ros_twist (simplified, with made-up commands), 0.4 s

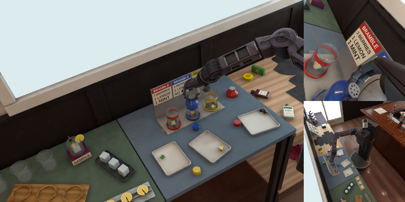R 643 -69 119, 6 0 -100, 93 36 5, 21, tips 12 22 104, 20 55 105, 4 57 104, -8 36 47, -18 35 43. Base. Camera -58 633 966, 63 -44 -64, -66 -74 -14

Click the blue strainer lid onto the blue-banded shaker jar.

twist: {linear: {x: 0.013, y: 0.001, z: 0.037}, angular: {x: 0.01, y: -0.05, z: -0.01}}
gripper: {position: 0.006}
thumb: {thumb_x: 0.000, thumb_y: 0.000, thumb_z: 0.000}
index: {index_x: 0.000, index_y: 0.000, index_z: 0.000}
middle: {middle_x: 0.000, middle_y: 0.000, middle_z: 0.000}
ring: {ring_x: 0.000, ring_y: -0.001, ring_z: 0.003}
little: {little_x: 0.002, little_y: -0.003, little_z: 0.003}
cmd_vel: {linear: {x: 0.000, y: 0.000}, angular: {z: 0.000}}
